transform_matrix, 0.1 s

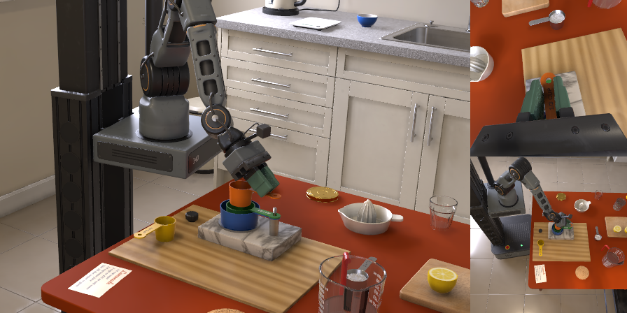R 477 -310 151, 74 -16 -65, -21 -98 1, 18. Base. Camera 997 -1848 818, -34 87 -35, 93 38 4
matrix: 0.637 -0.207 0.743 0.477 -0.126 -0.978 -0.165 -0.310 0.761 0.012 -0.649 0.151; gripper: 0.018
base: 0.000 0.000 0.000

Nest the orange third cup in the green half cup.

matrix: 0.632 -0.173 0.756 0.477 -0.103 -0.985 -0.139 -0.306 0.768 0.010 -0.640 0.132; gripper: 0.013
base: 0.000 0.000 -0.001
